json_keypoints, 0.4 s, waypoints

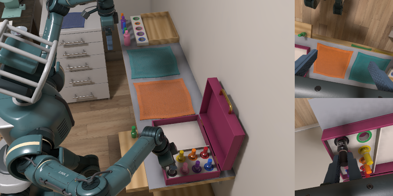R 525 -221 883, 38 0 -92, 0 100 0, 16. L 347 254 1155, 0 0 -100, 0 100 0, 110. Base. Camera 318 -872 1910, 12 70 -70, 99 -17 -1
{"right": {"points": [478.7, -221.8, 993.8, 524.8, -239.3, 882.9, 524.7, -203.1, 883.0]}, "left": {"points": [347.2, 254.3, 1274.7, 347.1, 319.1, 1154.6, 347.3, 189.1, 1154.8]}, "base": [0.0, 0.0, 0.000]}

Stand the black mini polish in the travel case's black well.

{"right": {"points": [478.8, -222.0, 983.2, 524.9, -236.5, 872.3, 524.8, -206.3, 872.5]}}
